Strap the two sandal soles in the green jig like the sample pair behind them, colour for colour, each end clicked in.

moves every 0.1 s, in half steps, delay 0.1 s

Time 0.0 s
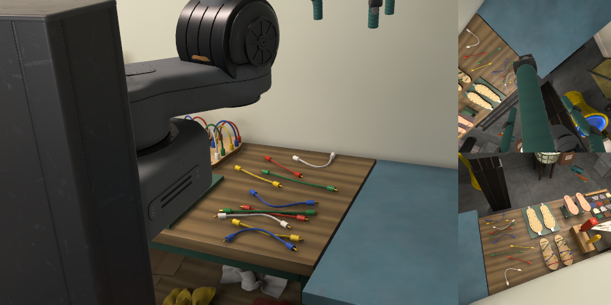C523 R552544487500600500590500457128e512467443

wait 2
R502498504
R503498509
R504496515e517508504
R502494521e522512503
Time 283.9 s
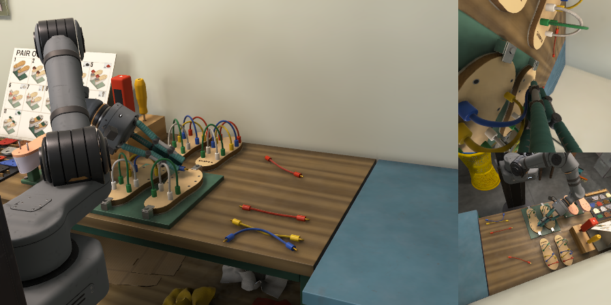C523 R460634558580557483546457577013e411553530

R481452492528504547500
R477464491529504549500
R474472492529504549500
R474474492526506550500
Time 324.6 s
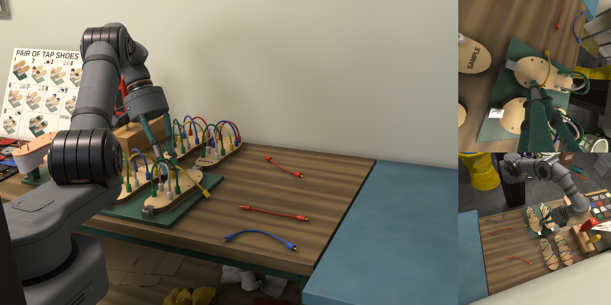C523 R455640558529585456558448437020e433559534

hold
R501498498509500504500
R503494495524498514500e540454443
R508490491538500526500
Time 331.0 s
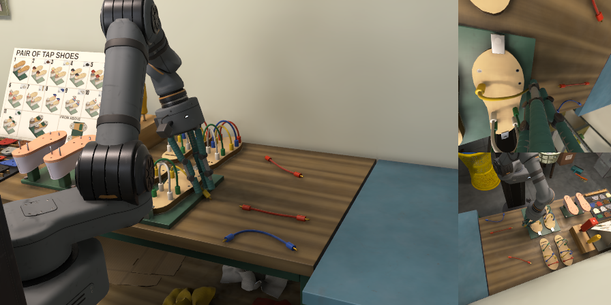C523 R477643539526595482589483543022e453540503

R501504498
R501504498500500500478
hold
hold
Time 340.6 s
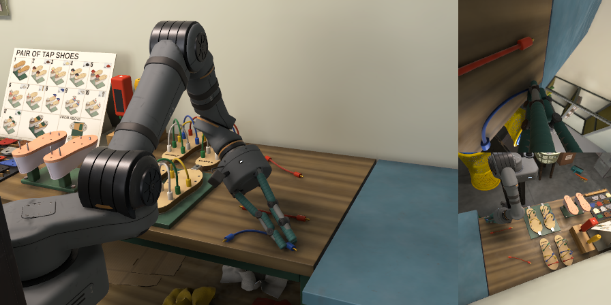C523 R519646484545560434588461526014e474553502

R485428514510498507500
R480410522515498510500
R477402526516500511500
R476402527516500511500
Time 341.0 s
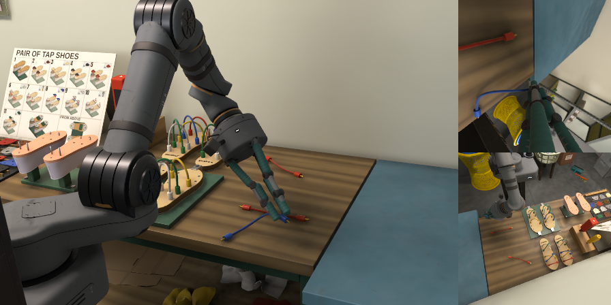C523 R516630488542568441590465524014e470541493

R475402526515498513500
R475402529515498513500
R471404531516498511500
R467408538518498513500
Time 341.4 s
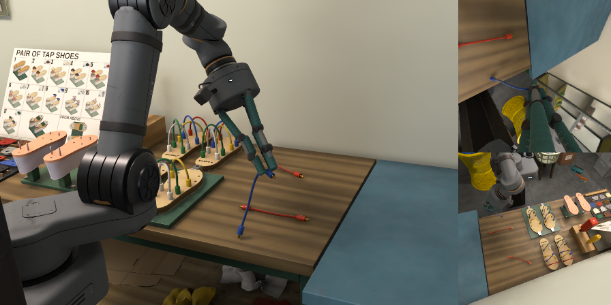C523 R511609494536579451593470521014e463529480

R461416546520498514500
R455424554520496514500
R449434562520496514500
R442444569520496514500
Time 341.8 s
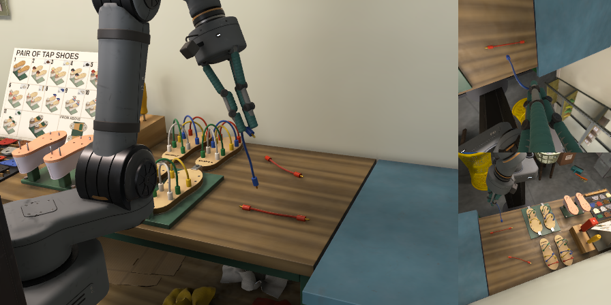C523 R502591504529589466595477520014e458525475

R439460574521496515500e491504523
R435474579521496515500e493506527
R435486579520496514500
R431492581521498512500
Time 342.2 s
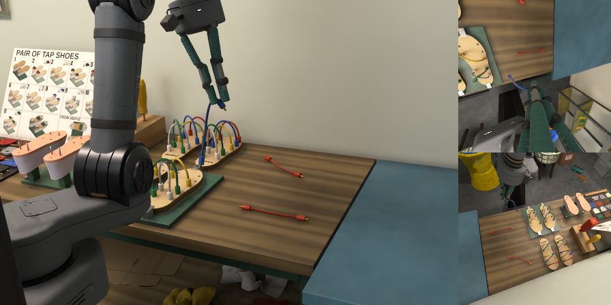C523 R489583520520596481597484519014e455525479

R431498581519498511500
R432498580519496511500
R434500581521496512500
R434500581521496512500
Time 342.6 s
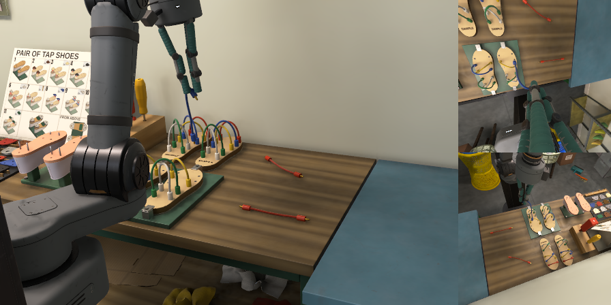C523 R474582537512599494597489519014e452526486

R434500581521496512500
R432502580521496512500
R436512578521496512500
R440526573519496511500
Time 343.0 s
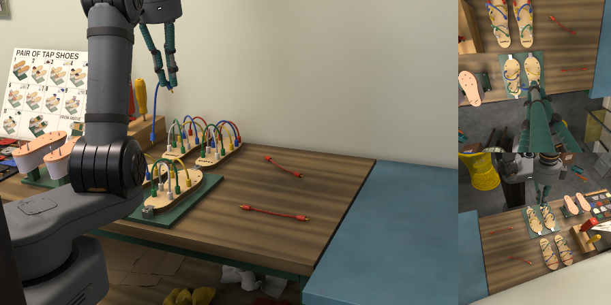C523 R460583554504600508598494521014e449528492

R460556550514498507500e504508498
R482578526e513508485
R497574508e513506482
R500556503503500502500e509504487
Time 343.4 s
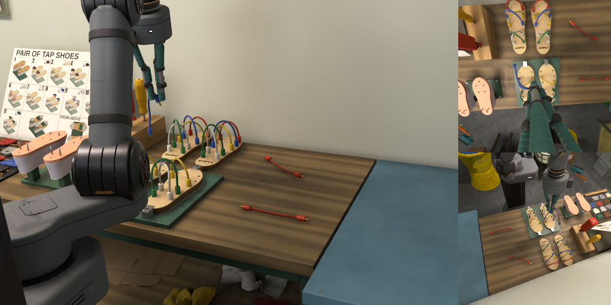C523 R452595563500599516598497522014e448530493

R500530500
R501510498
hold
hold
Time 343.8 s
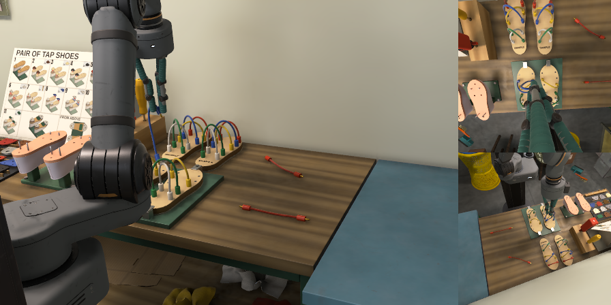C523 R452601563499599517598497522014e449531492

hold
hold
hold
hold
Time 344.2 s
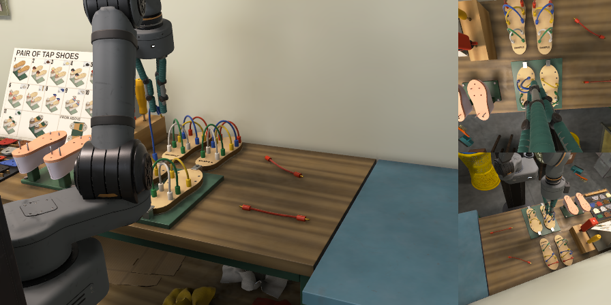C523 R452601563499599517598497522014e449531492

hold
hold
hold
hold
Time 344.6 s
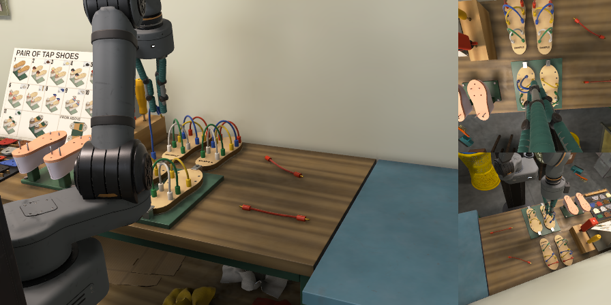C523 R452601563499599517598497522014e449531492

hold
hold
hold
hold
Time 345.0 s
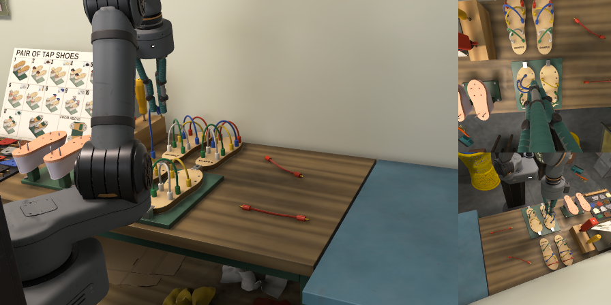C523 R452601563499599517598497522014e449531492

hold
hold
hold
hold
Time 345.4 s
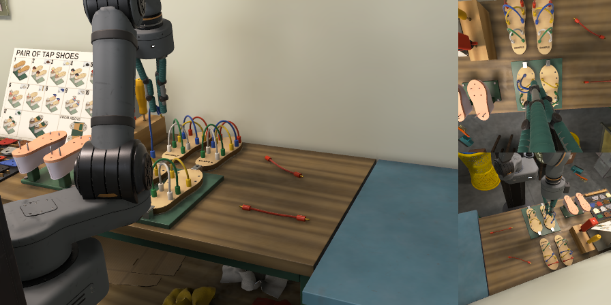C523 R452601563499599517598497522014e449531492

hold
R503520500
R507542497502500501500
R522552493507500507500
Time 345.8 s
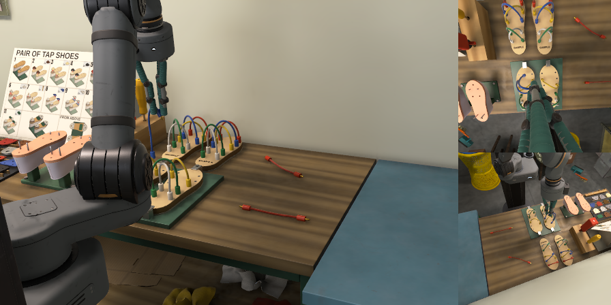C523 R452604563499599517598497522014e450531492

R538548487514500515500
R547546482516500519500
R548546480516500519500
R545546478516500519500
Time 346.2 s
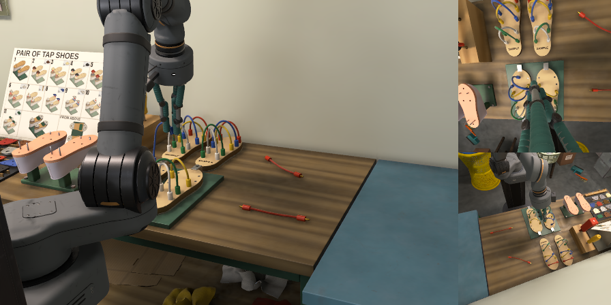C523 R460615560489596526598505522014e457531485

R542546475516500519500
R537546467516500519500
R531548463515500517500
R527546461515498517500
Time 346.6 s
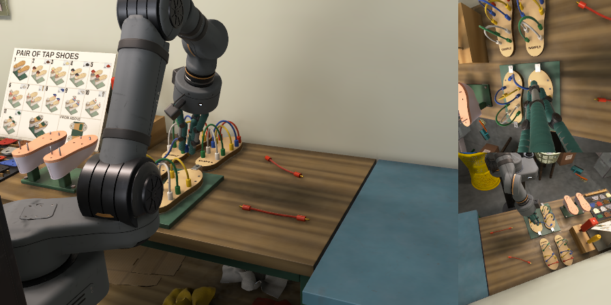C523 R469625554477590537596516522014e466533477

R523544460515498517500
R516536467513500516500
R507528476511500512500
R502516487507500507500
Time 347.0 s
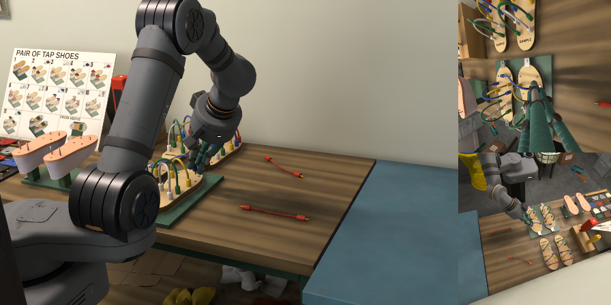C523 R473634546466583545594525525014e474538471

hold
hold
hold
hold
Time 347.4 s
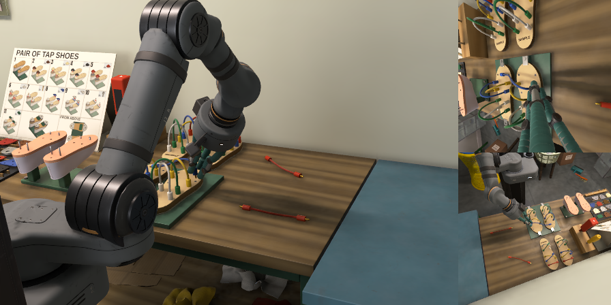C523 R473636545465581547593526525014e476539469

hold
hold
R498506499504500508500
R498512499509500516500
R500512500508500513500
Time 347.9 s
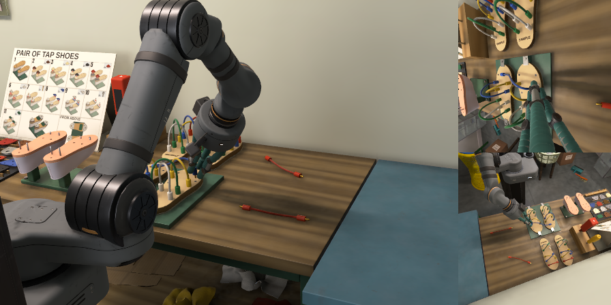C523 R473636545463580548593528525014e477540470

R500510500
R497512500
R499514502
R499522502e502516504
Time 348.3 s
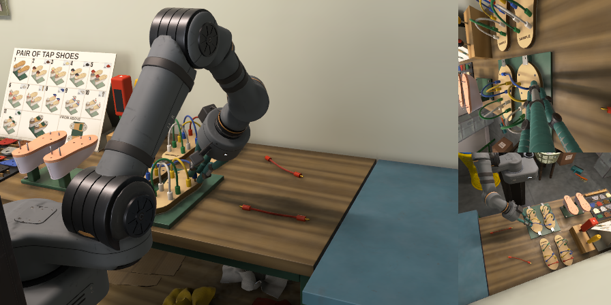C523 R473638545459576551591532526014e480543470

R499530502
R496528502
R496532502
R496530502
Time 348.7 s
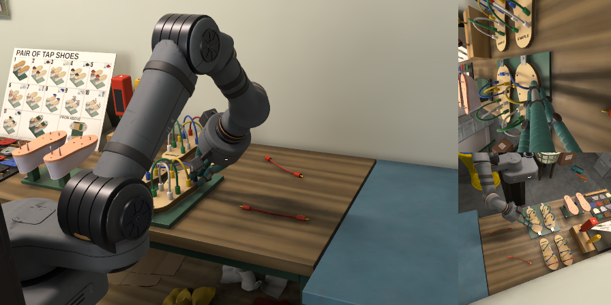C523 R473640545458574552591532527014e481546470

hold
hold
hold
hold
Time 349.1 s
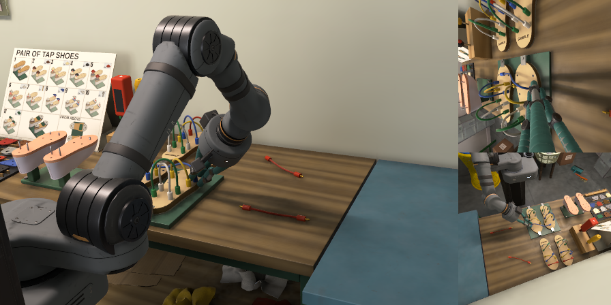C523 R473641545458574553591533527014e481546470

R496518502
R497508500
R497502500
R497498500
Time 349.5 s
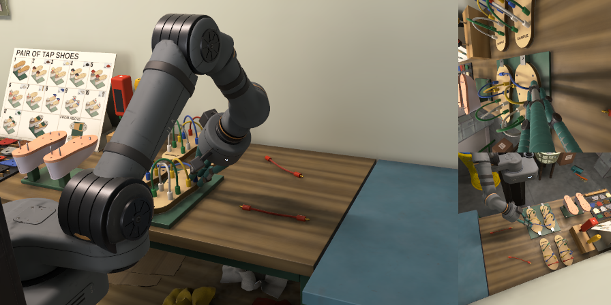C523 R473640545458575551591532526014e480546470

hold
R498498499
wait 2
R498498499500500500510
R498498499500500500506
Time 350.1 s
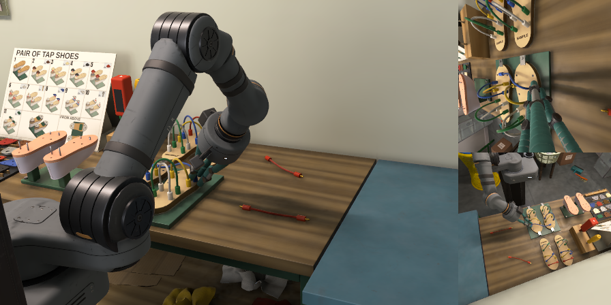C523 R473640545459576551591532526014e480545470

hold
R500500500
R499488502498498503503
R497468505493498507500
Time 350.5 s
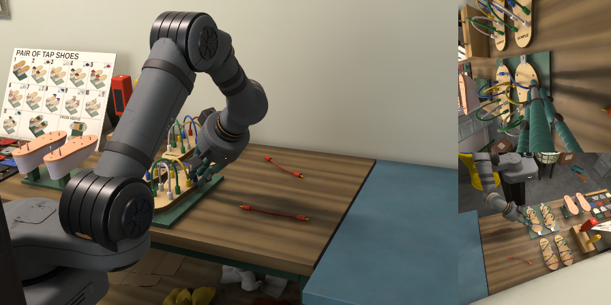C523 R473640545459576551591532526020e480545470

R490448515484498516513
R479434527471498528500
R469440542458498536509
R457466555454496538500
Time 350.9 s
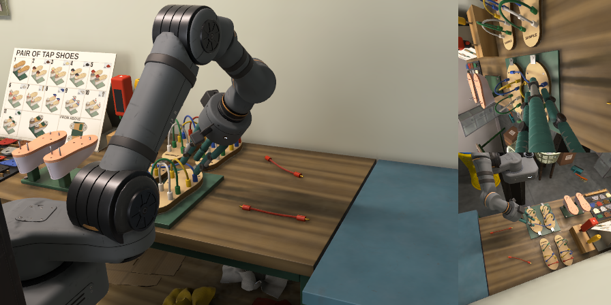C523 R470629548449575541586546523034e481543475

R445496564454496538500
R442522569457496538500
R449538559464498531500
R463542543474498523500
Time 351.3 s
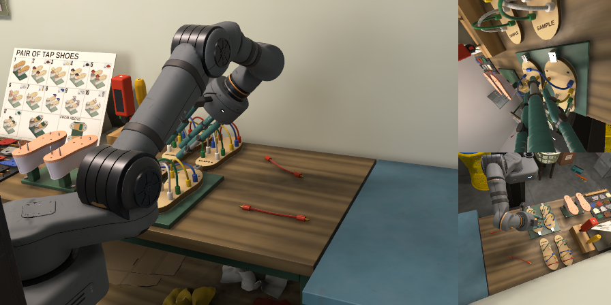C523 R460626561428568514569572505036e484558502

R480530522485500514500
R493516510
hold
hold
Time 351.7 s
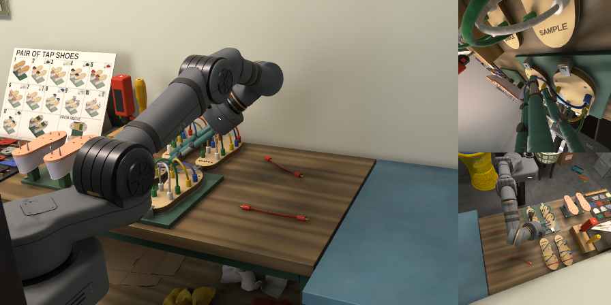C523 R455633567420560505560580495036e484573515

hold
R500500500
hold
hold
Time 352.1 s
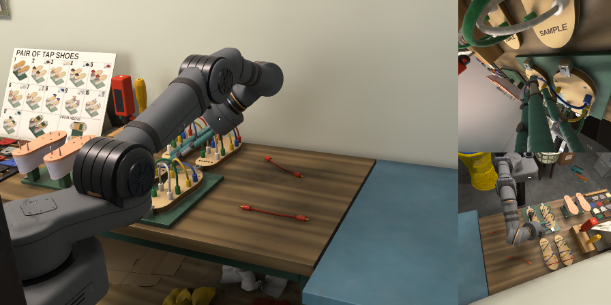C523 R455633567420560505560580495036e484572514

hold
R493504500500510497500
R484508501500524497494
R477512501500538500500
R473516503502544501490
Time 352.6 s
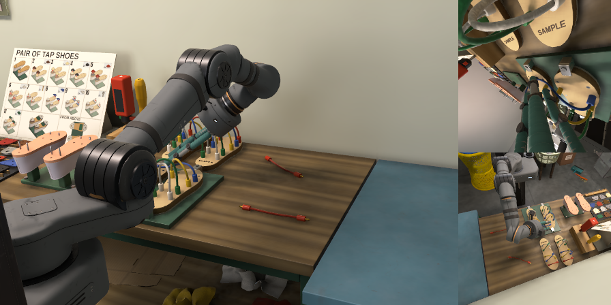C523 R453634567422561512560579490035e483567511

R472520505502534501500
R475520507500518500497
R484520509e491506496
R493518503500502500478
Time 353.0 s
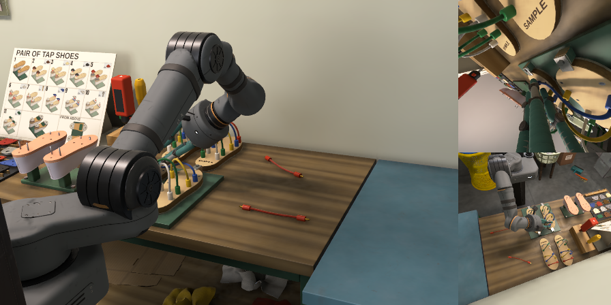C523 R447638568426561530556580477022e480559503

R501508498500500500500
hold
hold
hold
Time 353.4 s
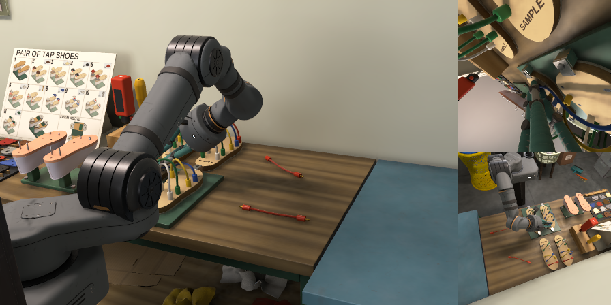C523 R447640569426561530556580476015e480560503

hold
hold
hold
hold
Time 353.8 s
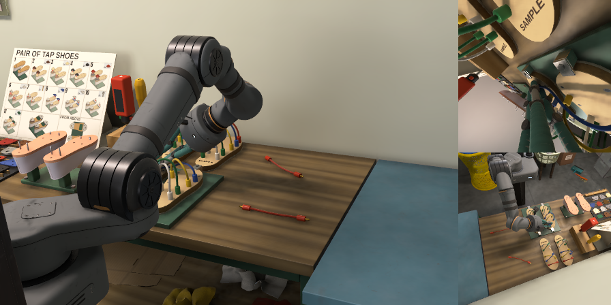C523 R447640569426561530556580476014e480560503

hold
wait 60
R502484497499500492500
R503464492498498482500
R500446486495496465500
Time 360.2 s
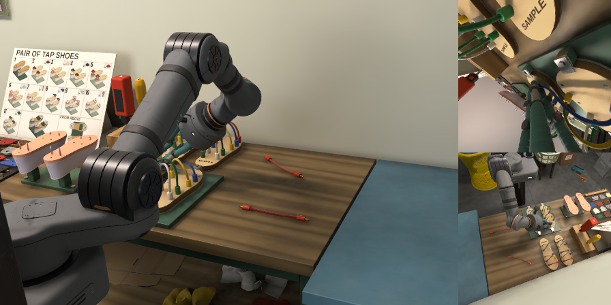C523 R447638568429564530559577476014e479559502

R502444480492494453500
R503454475491494447500
R506466470490494444500
R507474469488492443500
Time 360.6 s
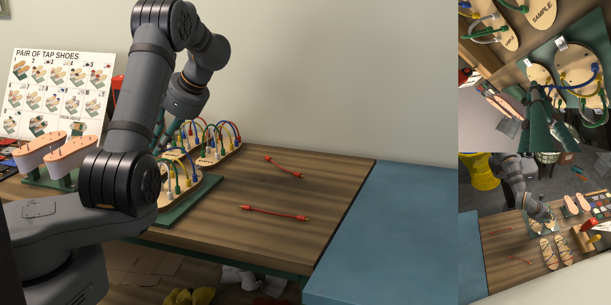C523 R448627564454585524582551475014e468542495

R507474469488492443500
R509476470486492444500
R509480470486492444500
R508492471483492444500
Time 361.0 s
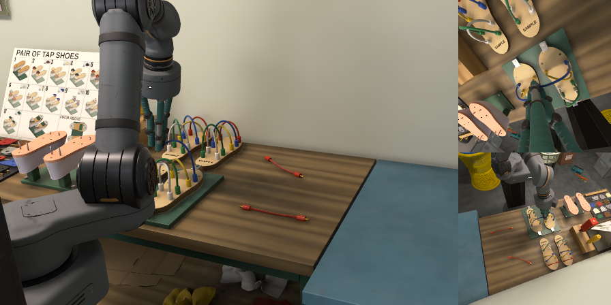C523 R450621557491599515597512478014e454532489

R505504475483492444500
R503522478483492444500
R502536480480492445500
R503548482480492445500
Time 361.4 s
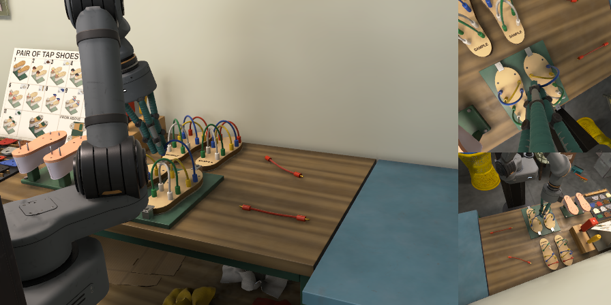C523 R451624551530595504595471486014e441530493

R502554487482494449500
R500548490486496461500
R500538493492496477500
R501522496497498491500
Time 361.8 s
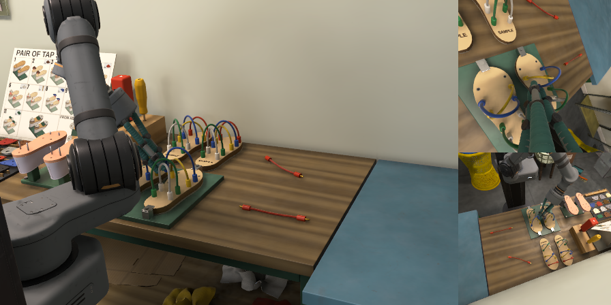C523 R451634549559580495580441495014e426538506

hold
hold
hold
hold
hold
